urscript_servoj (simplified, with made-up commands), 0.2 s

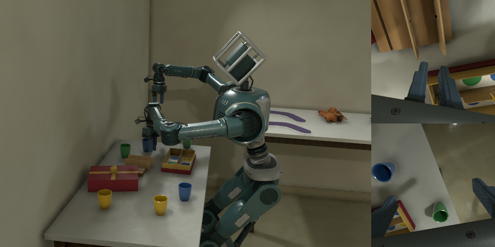R joints 118 64 -107 92 -78 98 -139, 459 -383 240, -1 0 -100, -25 -97 0, 110. L joints 81 11 -83 86 81 -95 41, 456 -15 107, 0 0 -100, -54 -84 0, 17. Torso joints 322. Base. Camera 298 1765 829, 0 -95 -31, -100 -1 5
right: servoj([2.0602, 1.1206, -1.8703, 1.6103, -1.3569, 1.7132, -2.4186])
right: rq_move(0)
left: servoj([1.4187, 0.1890, -1.4450, 1.5010, 1.4097, -1.6545, 0.7211])
left: rq_move(216)
set_torso([0.322])
set_base([0.000, 0.000, 0.0000])

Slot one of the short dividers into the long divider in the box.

left: servoj([1.4218, 0.1928, -1.4286, 1.4340, 1.4050, -1.6610, 0.8142])
